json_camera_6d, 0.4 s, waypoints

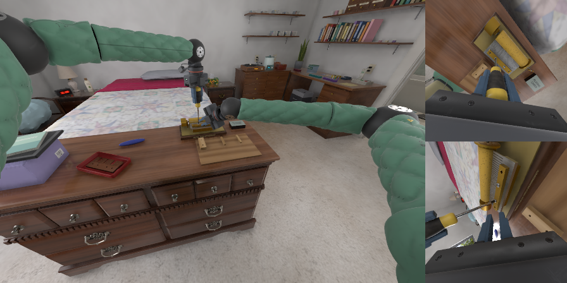R -52 -102 738, -61 15 78, 43 89 17, 14. L -77 -213 722, 0 81 58, 70 -41 58, 29. Base. Head -6 35. Camera 462, 0 -81 -58
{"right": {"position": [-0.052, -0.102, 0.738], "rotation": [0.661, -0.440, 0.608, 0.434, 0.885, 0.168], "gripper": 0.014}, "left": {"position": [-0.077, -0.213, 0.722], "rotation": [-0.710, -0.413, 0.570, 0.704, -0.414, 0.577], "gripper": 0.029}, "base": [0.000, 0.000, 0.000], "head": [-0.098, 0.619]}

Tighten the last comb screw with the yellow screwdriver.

{"right": {"position": [-0.052, -0.102, 0.738], "rotation": [0.661, -0.439, 0.608, 0.434, 0.885, 0.168], "gripper": 0.014}, "left": {"position": [-0.077, -0.208, 0.723], "rotation": [0.095, -0.583, 0.807, 0.995, 0.053, -0.079], "gripper": 0.000}, "base": [0.000, 0.000, 0.000], "head": [-0.097, 0.619]}
